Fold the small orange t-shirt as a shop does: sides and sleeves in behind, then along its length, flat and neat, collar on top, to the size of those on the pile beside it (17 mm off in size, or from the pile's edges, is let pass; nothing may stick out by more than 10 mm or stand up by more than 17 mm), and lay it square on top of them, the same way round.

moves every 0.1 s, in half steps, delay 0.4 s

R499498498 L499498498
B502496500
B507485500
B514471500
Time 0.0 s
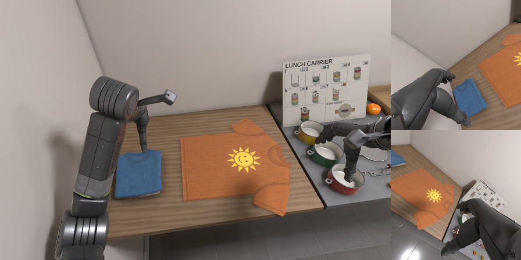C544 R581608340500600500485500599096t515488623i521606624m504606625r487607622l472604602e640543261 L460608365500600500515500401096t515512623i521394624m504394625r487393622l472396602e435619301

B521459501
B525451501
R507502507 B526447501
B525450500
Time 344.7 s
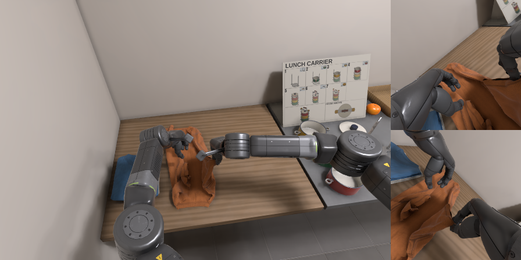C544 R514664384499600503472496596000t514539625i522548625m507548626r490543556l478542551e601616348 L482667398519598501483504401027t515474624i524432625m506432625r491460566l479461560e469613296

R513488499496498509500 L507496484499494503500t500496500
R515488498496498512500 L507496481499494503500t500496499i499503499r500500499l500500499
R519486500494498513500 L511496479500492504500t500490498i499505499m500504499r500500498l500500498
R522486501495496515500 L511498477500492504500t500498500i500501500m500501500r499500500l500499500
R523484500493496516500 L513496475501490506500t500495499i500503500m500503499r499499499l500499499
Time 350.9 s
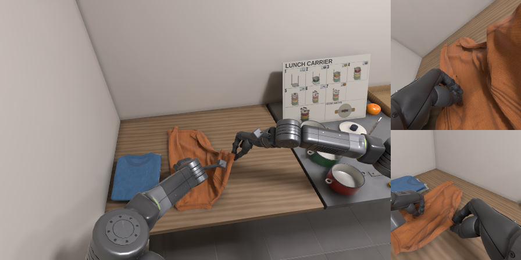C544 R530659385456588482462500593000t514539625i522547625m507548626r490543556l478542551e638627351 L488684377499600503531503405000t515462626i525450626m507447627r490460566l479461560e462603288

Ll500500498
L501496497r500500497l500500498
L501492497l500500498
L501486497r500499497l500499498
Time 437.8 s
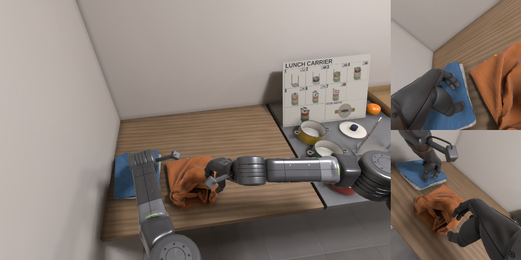C544 R510662357486599498459496591035t515521625i524572625m506572626r490540566l478539560e607617331 L454676378500600498529498404036t515479625i524428625m506429625r490460566l478461560e487619283

Li500501500
L507498493500502500500
hold
hold
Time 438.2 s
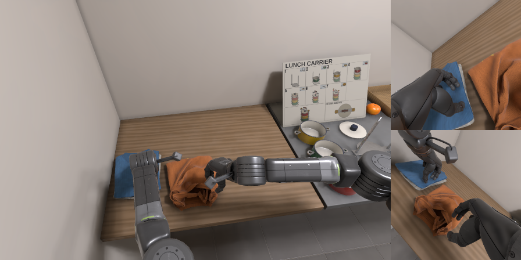C544 R510662357486599498459496591035t515521625i524572625m506572626r490540566l478539560e607617331 L455676377500600498528498404036t515479625i524428625m506428625r490460566l478461560e484618280

hold
R503498501 L505492497i500501500
R503498505 L504484495500502500500m499501500
R503500508501500502500 L506476494i500501500m500501500
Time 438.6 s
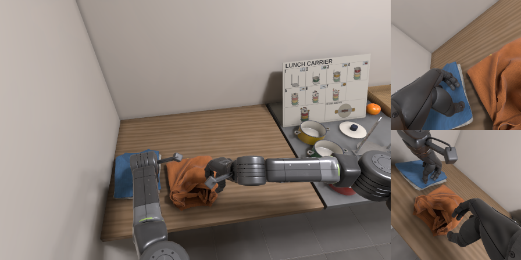C544 R510662357486599498459496591035t515521625i524572625m506572626r490540566l478539560e607617331 L456676377500600499527499404036t515479625i524428625m506428625r490460566l478461560e482618279

R504500510 L506470491500502500500
R505500511 L511468491502504499500
R504500514499500503500 L513468490502506499500i500499500
R502502515 L514476489502506499500m500499500
R502506515502500503500 L519484486502508499500
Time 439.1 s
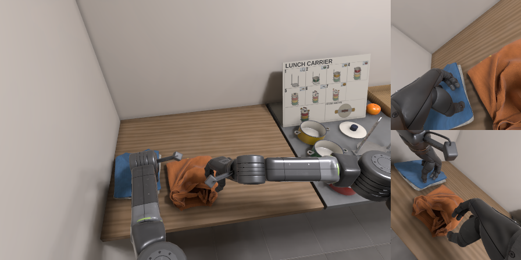C544 R510662359485599498459496591035t515521625i524572625m506572626r490540566l478539560e607618331 L456673377500600499526498403035t515479625i524429625m506429625r490460566l478461560e481616278

R501506516502500503500 L528490480505514497500
R502508518 L538494474507520496500
R499508522 L549498469506528494500
R499510522501500502500 L557498467506532494500
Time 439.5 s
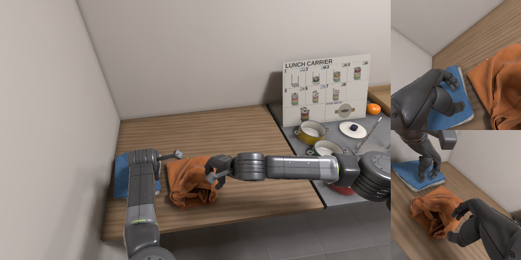C544 R510663362484599498459496591035t515521625i524572625m506572626r490540566l478539560e608618331 L458669375501600499523499403036t515479625i524428625m506428625r490460566l478461560e478613275

R500512519502500503500 L560500463507534496500e470504462
R501514516 L555498464507532496500
R501518509 L543500466505524497500
R501520502 L530506472502516496500
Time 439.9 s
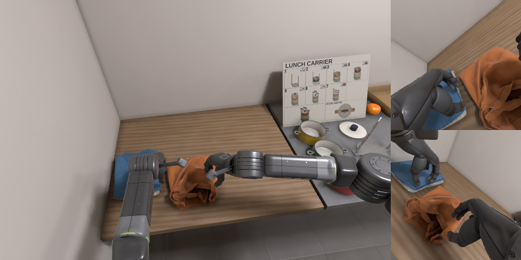C544 R509665365483599498459494591035t515521625i524572625m506572626r490540566l478539560e607620331 L465668371504600503508502400036t515479625i524428625m506428625r490460566l478461560e471613268

R501526494 L518518475
R501530490 L512528478500506500500
R502534485 L510536482
R502534485 L508538486500504500500
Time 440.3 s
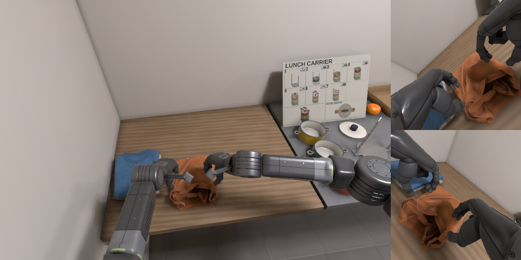C544 R509668368482598499459493591035t515521625i524572625m506572626r490540566l478539560e607622331 L474669365507600506490506401036t515479625i524428625m506428625r490460566l478461560e466613261

R503530486e499512498 L504534488
R504526491 L504528488
R504522491 L505522492
R503518493 L503518493
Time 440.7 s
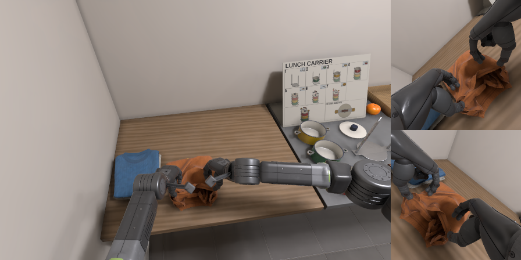C544 R509675366482598499459493591035t515521625i524572625m506572626r490540566l478539560e607625330 L477674361507600506486507401036t515479625i524428625m506428625r490460566l478461560e464616258

R504514495 L504514495
R502512496 L502510496
R502510496 L502508496
R502508496 L501508497m500501500
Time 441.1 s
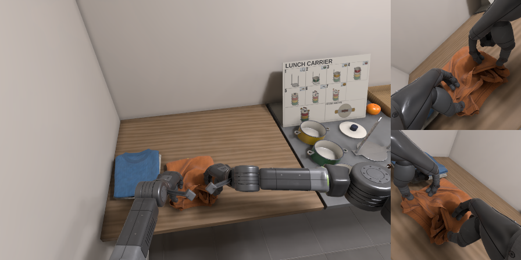C544 R509680365482598499459493591035t515522625i524572625m506572626r490540566l478539560e607628330 L477680360508600506486507401036t515479625i524428625m506428625r490460566l478461560e463619257

hold
Lt499499499
hold
hold
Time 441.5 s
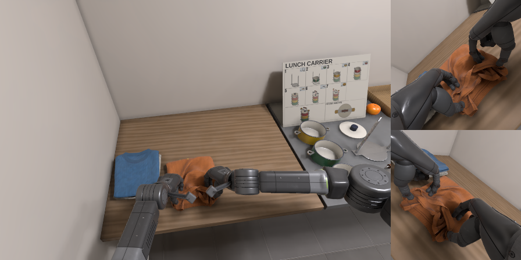C544 R509683364482598499459493591035t515522625i524572625m506572626r490540566l478539560e607629330 L477683359508600506486507401036t515479625i524428625m506428625r490460566l478461560e463620256

hold
Rm500500499
hold
Ri499500500
hold
Rm500499500 Lt500501500
Rm500499501 Lt500501501
Lm499501500
Ri501500500
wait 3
R502500499 Lm500501500
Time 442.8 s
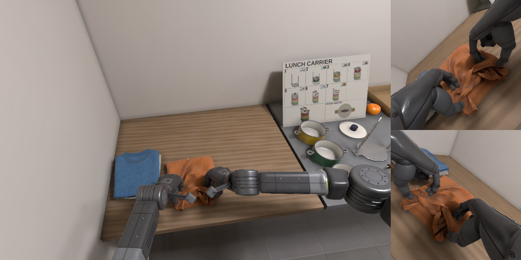C544 R509683364482598499459493591035t515522625i523572625m506571626r490540566l478539560e607630330 L477683359508600506486507401035t515478625i524428625m506428625r490460566l478461560e463620256

R502502499 L503502498
hold
R502502499m500501500 L503504498t500500499
R502502499 Lm501500500
R502504499
L501504497
Ri499501500
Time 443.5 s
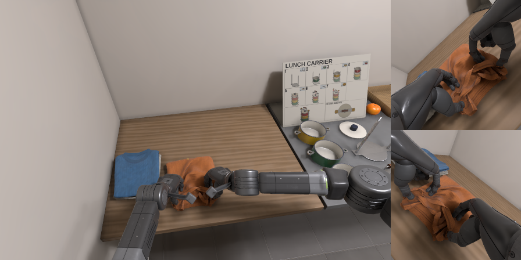C544 R509683364482598499459493591035t515522625i524572625m506571626r490540566l478539560e607630330 L477683359508600506486507401035t515478625i524428625m506428625r490460566l478461560e463621256

R502504499 Lm500501501
Rm499501500 L502504499
Lt500500501
hold
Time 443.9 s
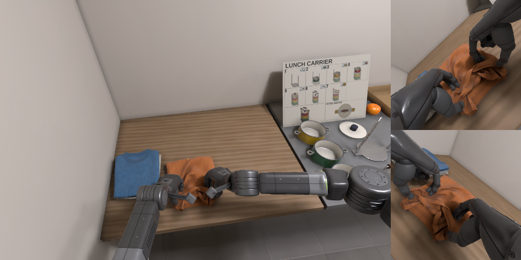C544 R509684364482598500459493591035t515522625i524571625m506572625r490540566l478539560e607630330 L477683359508600506486507401035t515478624i524428625m507428625r490460566l478461560e463621257

Ri501500500
Lm499500500
Rm501501501
Rt500502500 Lt500498500i500501500m499502500
Rt500505500i500496500m501496501 Lt500494500i500505500m500505500
Rt500505500
R503504498t500505500i500496500m500495500 Lt500494500i500505500m500505500
R503504498t500505500i500495500m500495500 L502504496t500494500i500505500m500505500
Rt500505500i500495500m500495500 Lt500494499i500505500m500505500
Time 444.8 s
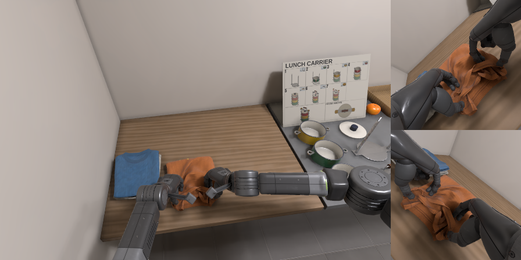C544 R509684364481598500459493591034t515522625i524572625m506572625r490540566l478539560e607630329 L477683359508600506486507401034t515478625i524428625m506429625r490460566l478461560e464621257

Rt500505500i500495500m500495500 Lt499494499i500505500m500505500
Rt500505500i500495500m499494500 Lt499494500i500505500m500500499
Rt499506500i500494500m499494500 Lt500495500i500505500m500499500
Rt499506500i500494500m500494500 Lt500495500i500506500
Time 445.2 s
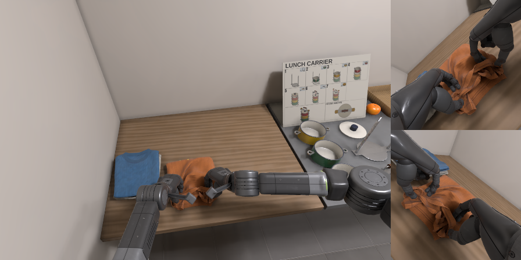C544 R509684364481598500459492591025t515527625i524567625m507567625r490540566l478539560e607630329 L477683359508600506486507401023t515472625i524435626m506433625r490460566l478461560e463621257

R503506498t500507499i499493499m500500499 Lt500493499i500506499
Rt500508499i499493499 Lt500493499i500506499
Rt500508499i499493500 Lt500493499i500506500
hold
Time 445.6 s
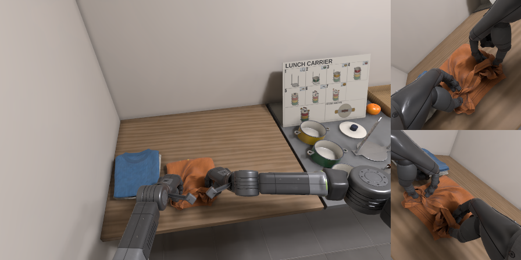C544 R509684364481598500459492591016t515531625i524562626m506563626r490540566l478539560e607630330 L477683359508600506486507401016t515468625i524441626m506432625r490460566l478461560e463621257

Rt500508498i499495498m500498500 Lt500494500i500506500
R503504501t501516494i498490496m500492498r500500497l501501498 L502506499i499507498
Rt502523491i497487495m499489497 Lt500492499i499506498
Rt502522491m499490497r500500497l501501497 Lt500491497m500503499l501500499
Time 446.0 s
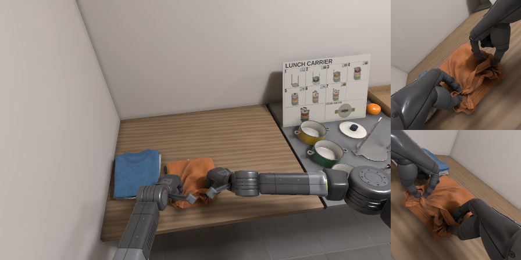C544 R509684364481598500459492591010t515536625i524558627m506564625r490540566l478539560e607630329 L477683359508600506486507401009t515463625i524446626m506432625r490460566l478461560e463621257

R503504498i497487495r500500497l501500497 Lt502482494i497507497m500507498r500500497l501499498
L502504496t503475490i496511496m499510497l501500497
Rr500500497l500500498 Lt503475490r500500497l501500497
R504506500r500500497l500500498 Lr500500497l501500497
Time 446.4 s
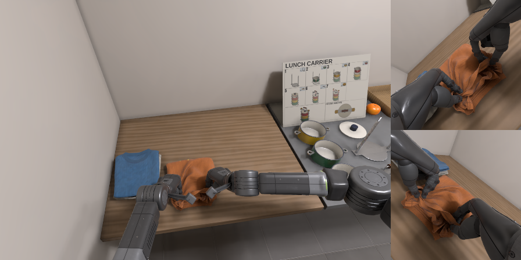C544 R509684364481598500459493591003t515540624i524556626m506560624r490540564l479540558e607630329 L477683359508599506486507401006t515463626i525450625m506432625r490460566l478461560e463621257

Rl500500498 Li496511495r500500497
Rr500501497l500501498 L502504499r500500497l500500498
R504504500l500501498 Lr500499497l500500498
Ll500500498
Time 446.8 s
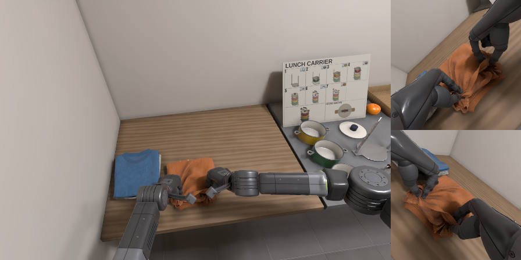C544 R509684364481598500459493591003t515540624i523556626m506559624r490540560l479540555e607630329 L477684359508600506486507401000t512458624i525451625m506438623r490460563l479461557e463621257

Rr500501499l500501498 Lr500499497l500499498
Ll500499498
Rr500501499l500501499 L501504497r500499498
R503506498r500501499 Ll500499499
Lr500499499
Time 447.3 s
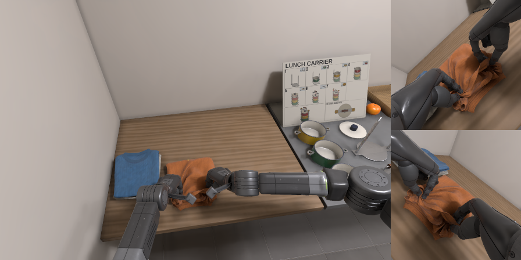C544 R509684364481598500459492591003t515540624i523556626m506559624r490541557l478541552e607630329 L477684359508600506486507401000t512456624i525450625m506438623r490459558l479460553e463621257

Lr500499499l500499499
R504504500
L501506497r499499499
hold
R504506500
L501504497
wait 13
R504500500 L502500499
R504496500 L502496499
R504490500 L502488499
R503484501 L502482499
R503476501 L503476501
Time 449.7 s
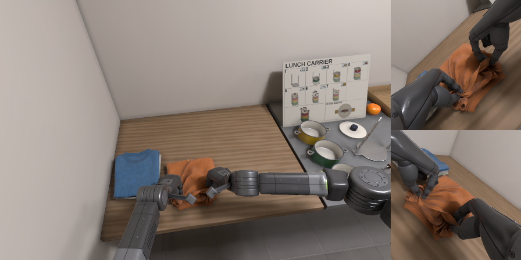C544 R509684364481598500459492591003t515540624i523556626m506559624r490542556l478542551e607630329 L477684359508599506486507401000t512456624i525450625m506438623r489457556l478459551e463621257

R503472501 L504472502m500505498
R504468502 L502468503
R502468503 L501466502
R501470502 L501468502
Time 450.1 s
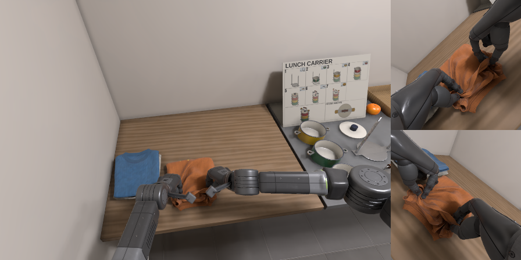C544 R509683364482598499459493591003t515540624i523556626m506559624r490542556l478542551e607630330 L477683359508600506486507401000t512456624i525450625m506438623r489457556l478459551e463620256

R500472500 L503472501
R503474501 L503474501
R503476501 L504476502
R503480501 L503480501
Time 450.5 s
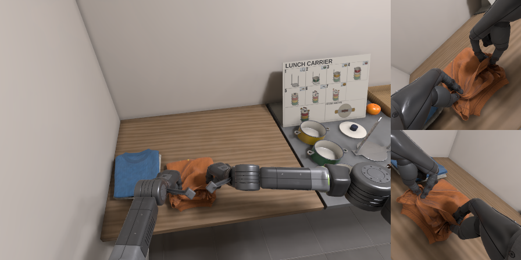C544 R509677365482598499459493591003t515539624i523556626m506558624r490542556l478542551e607627330 L477677360508600506486507401000t511455623i525451625m506438623r489457556l478459551e463618256

R502484499 L503484501
R502490499
hold
hold
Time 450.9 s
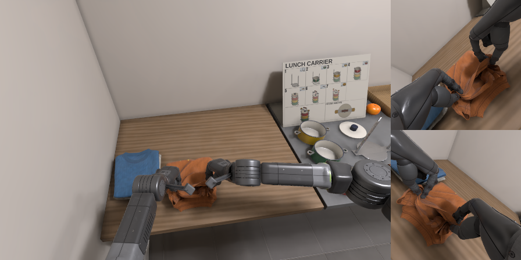C544 R509673366482598499459493591003t515539624i523556626m506558624r490542556l478542551e607625331 L477673360508600506486507401000t511455623i525451625m506438623r489457556l478459551e463617257

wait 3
R499500503 L506500501
R496502505 L509502506
R494506509 L509506511
R493510511 L508508514
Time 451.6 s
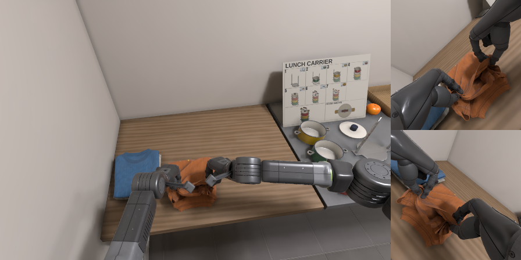C544 R509671366482598499459493591003t515539624i523556626m506558624r490542556l478542551e607624331 L477671361508600506486507401000t511455623i525451625m506438623r489457556l478459551e463616257

R496512512 L507514515
R496514509 L504516514
R499516510 L502518511
R500518507e491506494 L501516509e511506514
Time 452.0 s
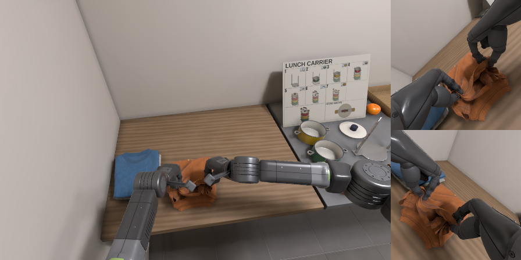C544 R508672367482598499459493591003t515539624i523556626m506558624r490542556l478542551e606625330 L477672362508600506486507401000t511455623i525451625m506438623r489457556l478459551e464616258

R501516506e492504495 L500516507
R502514503499500503500e493504497 L498512504
Re496506498
L502500499
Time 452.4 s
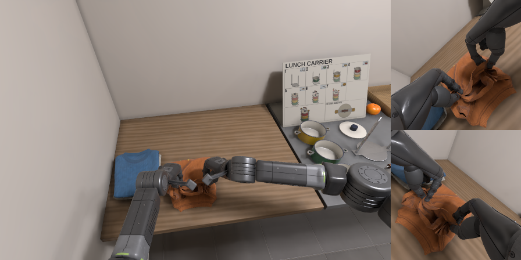C544 R506675369482598499459493591003t515539624i523556626m506558624r490542556l478542551e604626329 L478675365508600506486507401000t511455623i525451625m506438623r489457556l478459551e466618261

hold
hold
hold
R502498499
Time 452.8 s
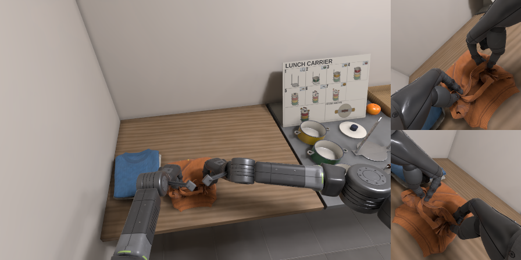C544 R506678370481598499460493591003t515539624i523556626m506558624r490542556l478542551e603627328 L477678366508600506486507401000t511455623i525451625m506438623r489457556l478459551e467619262

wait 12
R503496498t502519493i498489496m500495498
R502496496t501503498i500502499m500505500r500499502l501499502
R504496495501500497500t500479501i501520501m501522502r500498506l501498505
R505496492t500466500i500531499m500528501l501497506
R505494492t500465500i500528499m500525500l500499506
R506494491t500480499i500517498m500513499r500500502 L502496496
R509492492i500506499r500500502l500500503 L502496496500498500500
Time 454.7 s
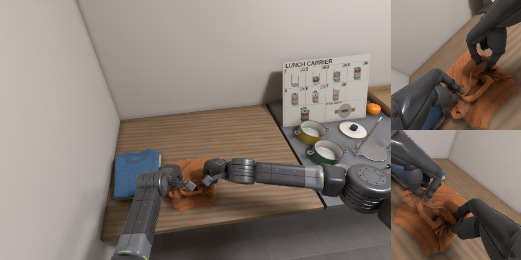C544 R506678370481598499459493591005t515539624i524558626m506561624r490542557l478541552e603627328 L477678366508600506486507401000t511455623i525451625m506438623r489457556l478459551e467619262

R510488489501500502500r500500502 L502496496500496500500
R514478489500498504500r500500502 L502498496500492500500
R517472489501496506500r500500502 L504498495500488500500
R521468489503494508500r500500502 L504498495500484500500
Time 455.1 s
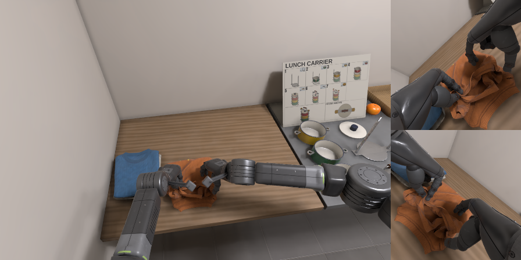C544 R507677369482598499459493591069t515505624i524589625m506589625r490540562l478539558e604627329 L477678366508600506486507401000t511455623i525451625m506438623r489457556l478459551e467619262

R521470489503494508500 L502496496501482502500
R521472489503492508500 L502498496501478502500
R520476490503492505500 L502498496500476500500
R517480489503494505500 L502500496500476500500
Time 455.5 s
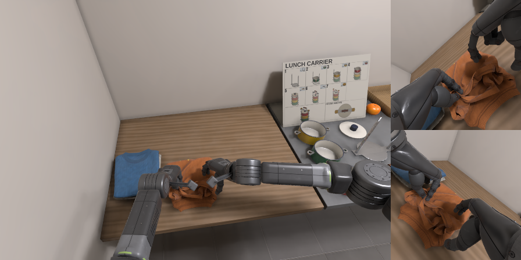C544 R509674367479598500458491590071t515504624i524589625m506590625r490540565l478539560e608626330 L477678365508600506492507401000t511455623i525451625m506438623r489457556l478459551e466618262

R515482491502494503500 L501500494500474500500
R515484491502494503500 L501500497500474500500
R515486493502494503500 L502500496500476500500
R512488493502496503500 L503498498500480500500e505488509
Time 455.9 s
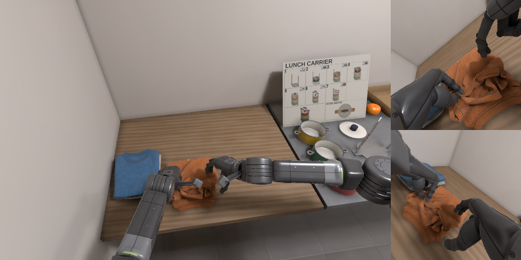C544 R512669365475597501454488588071t515504624i524589625m506590625r490540566l479539560e615625333 L477678365507600507506507400000t511455623i525451625m506438623r489457556l478459551e466616261

R511492495e512494504 L501498497501484502500
R507494496501498502500 L502498499501490502500
hold
hold
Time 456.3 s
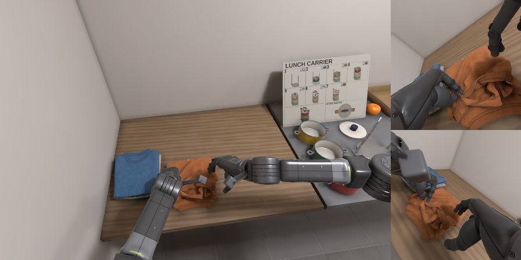C544 R515666364473596501452485586071t515504624i524589625m506590625r490540566l479539560e619625334 L477679364506599508522507403000t511455623i525451625m506438623r489457556l478459551e466614261

hold
hold
R502498499t500504500i500495500m500496500 L502498496499506498500
R497498499497502499500t500510500i500494500m500490500 L501496497501514497500
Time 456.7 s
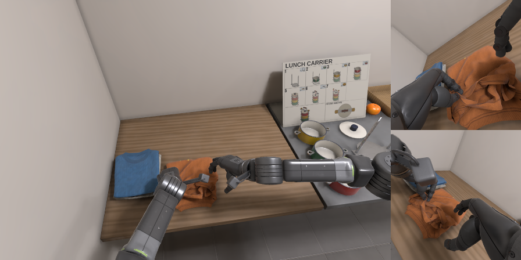C544 R515666363472596502451484586071t515504624i524589625m506590625r490540566l479539560e621624335 L477679364504599509527507404000t511455623i525451625m506438623r489457556l478459551e466612261

R493498500t500505500i500494500m500495500 L499496498504520495500
R490498499497504499500t500505500i500494500m500495500 L502494499507524496500
R487500498498504497500t500499500i500499500m500499500 L502496496506528494500
R486502500496506498500t500505500i500498500m500497500r500500499l500500499 L501494497506530494500
R484502501495506496500t500501500i500498500r499500500l501500500 L499494498507528493500
R481506500495506496500t500503500 L502494499509526495500
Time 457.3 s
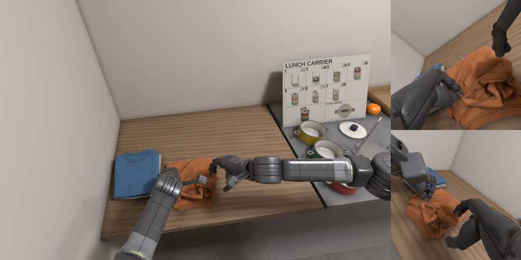C544 R515666364472596501451485586058t515511624i524584625m506583625r490540566l479539560e620624335 L477678364507599509520508402000t511455623i525451625m506438623r489457556l478459551e465613260

R476510503494506494500t501510499i499493500m500494499r500500498l500500499 L502494499507524493500
R472518503491508494500t500503500i500499500m500498500r501500500l500501500 L501494497506520494500
R474524504491508494500t500499500i500501500m500501500r500500501l500500501 L501496497506516494500
R478528502494506494500l500500501 L502496496505512497500
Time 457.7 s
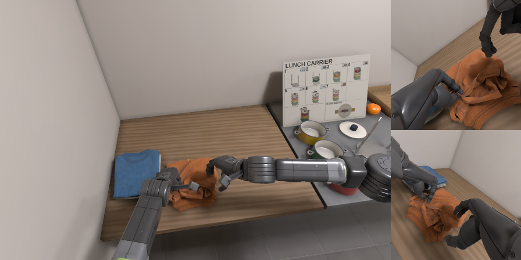C544 R512667364474597499454489588052t515513624i524581625m506580625r490540565l479539559e615624334 L477678364513599512503511401000t511455623i525451625m506438623r489457556l478459551e464617258

R488528500498504497500 L502496499502508499500
R497528499 L503496498500504500500
R503526501 L504496500
R503526498
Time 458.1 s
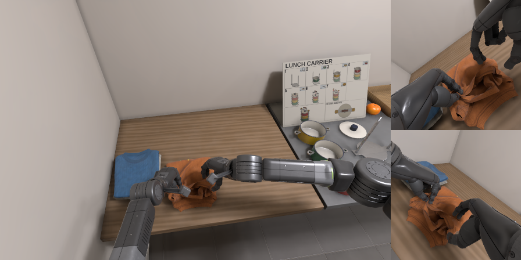C544 R507669364478597496457494590044t515518624i523577625m506577625r490540565l479539559e606624330 L477678364518597513491515402000t511455623i525451625m506438623r489457556l478459551e464622257

R502524496 L502496499
R502522496e496506498
R502516496e496504498
R502512496
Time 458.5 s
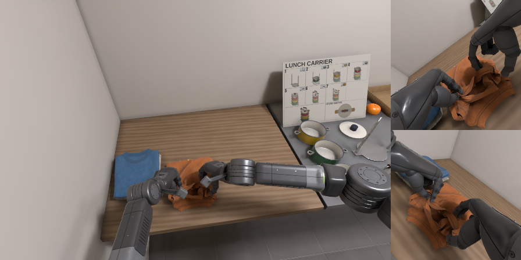C544 R505676365480598494459497591050t515514624i524579625m506580625r490540566l478539560e603627328 L477677364520597514486517402000t511455623i525451625m506438623r489457556l478459551e464624257

hold
hold
hold
hold
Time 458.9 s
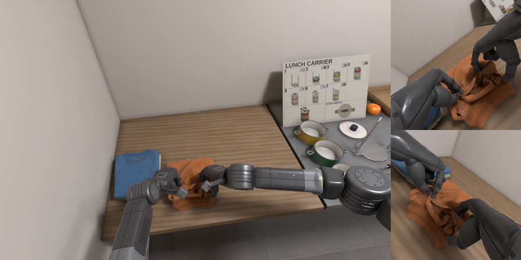C544 R505681364480598495459497591050t515514624i524579625m506580625r490540566l478539560e603629328 L477677364520597514486517402000t511455623i525451625m506438623r489457556l478459551e464624257

Rt500503500i500498500m500498500
Rt500506500i500495500m500496500
Rm500496500
Rt500505500i500496500m500496500
Rt500504500i500496500m500496500
Ri500496500m500496500
Rt500504500i500496500m500496500
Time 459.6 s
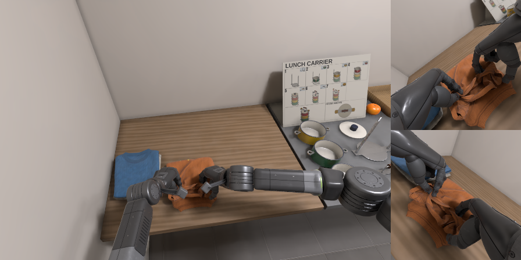C544 R505682364480598495459497591046t515517624i524577625m506578625r490540566l478539560e603629328 L477677364520597514486517402000t511455623i525451625m506438623r489457556l478459551e464624257

Rt500504500i500496500m500496500
Rt500504500i500496500m500496500
Rt500504500i500496500m500496500
Rt500504500i500496500m500496500
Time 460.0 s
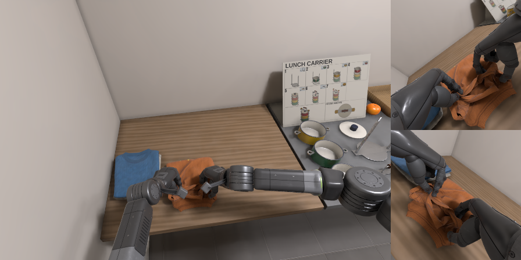C544 R505682364480598494459497591036t515522624i524572625m506573625r490540566l478539560e603629328 L477677364520597514486517402000t511455623i525451625m506438623r489457556l478459551e464624257

Rt500504500i500496500m500496500
Rt500504500i500496500m500496500
Rt500504500i500496500m500496500
Rt500504500i500496500m500496500
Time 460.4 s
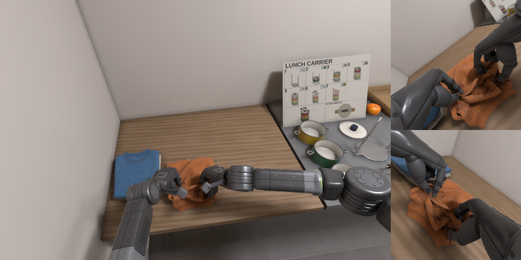C544 R505682364480598494459497591027t515526624i524567625m506568625r490540566l478539560e603629328 L477677364520597514486517402000t511455623i525451625m506438623r489457556l478459551e464624257

Rt500505500i500496500m500495500
Rt499505500i500495500m500495500
Rt499505500i500495500m500495500
Rt500506500i500495500m500495500
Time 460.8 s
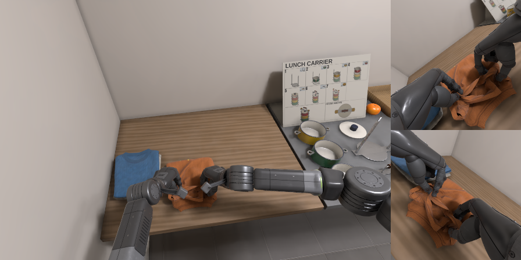C544 R505682364480598494459497591018t515530625i524562625m506564625r490540566l478539560e603629328 L477677364520597514486517402000t511455623i525451625m506438623r489457556l478459551e464624257

Rt500507500i500494500m500494500
Rt500508499i500494499m500494499
Rt500505499i499493499m500492499
Ri499492498m500492498
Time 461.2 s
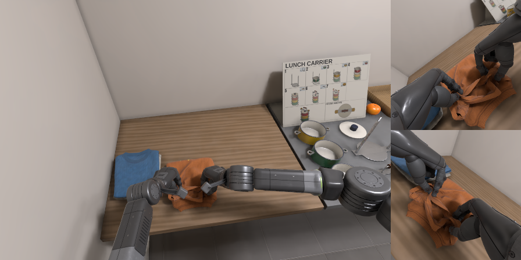C544 R505682364480598494459497591009t515535625i524557626m506559626r490540566l478539560e603629328 L477677364520597514486517402000t511455623i525451625m506438623r489457556l478459551e464624257

Rm500497498
Rt500515496i498495498m499494497r500500499l501500499
Rt501524493i497492497m499491495r500500497l501500497
Rt502530489i496489495m498487493
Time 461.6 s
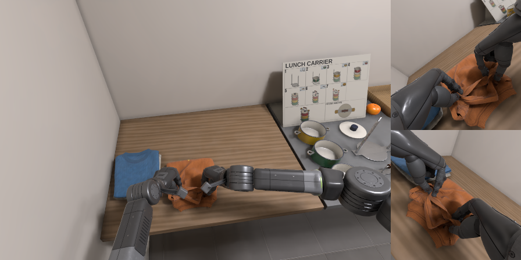C544 R505682364480598494459497591006t515535626i525554626m507557627r490540566l478539560e603629328 L477677364520597514486517402000t511455623i525451625m506438623r489457556l478459551e464624257

Rr500500497
Rr500500497l501500497
hold
Rr500500497
